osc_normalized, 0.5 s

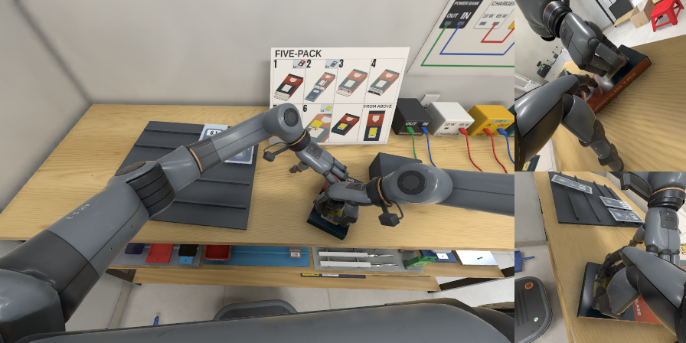R 342 -214 26, -22 15 -96, 78 62 -9, 3, tips 17 33 107, 25 60 109, 6 44 75, -13 40 67. L 468 -206 22, 6 -18 -98, 58 81 -11, 96, tips 17 28 115, 31 -121 114, 6 -122 115, -20 -122 112. Base. Head -4 53. Camera 124 -5 534, 60 -4 -80, -7 -100 0

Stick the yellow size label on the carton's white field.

[0.020, 0.025, -0.015, 0.000, 0.000, 0.000, 1.00, 0.001, 0.029, 0.000, 0.000, 0.017, -0.001, 0.000, 0.000, 0.000, 0.000, 0.000, 0.000, 0.000, 0.000, 0.000, 0.000, 0.000, 0.000, -1.00, 0.000, 0.000, 0.000, -0.006, 0.003, 0.003, 0.000, 0.000, 0.000, 0.000, 0.000, 0.000, 0.000, 0.000, 0.000, 0.000, 0.000]
